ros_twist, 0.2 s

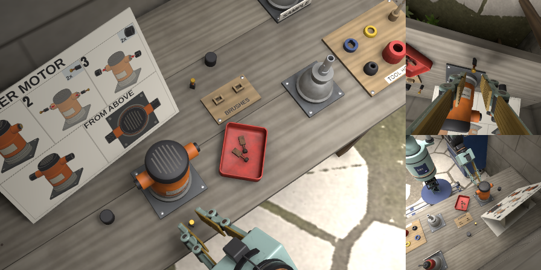R 659 381 82, 69 11 -72, -16 99 -1, 36. Base. Camera 536 493 1059, 27 -22 -94, -55 -83 4

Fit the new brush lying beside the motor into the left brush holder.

twist: {linear: {x: 0.001, y: -0.004, z: -0.008}, angular: {x: 0.00, y: 0.00, z: 0.00}}
gripper: {position: 0.036}
cmd_vel: {linear: {x: 0.000, y: 0.000}, angular: {z: 0.00}}
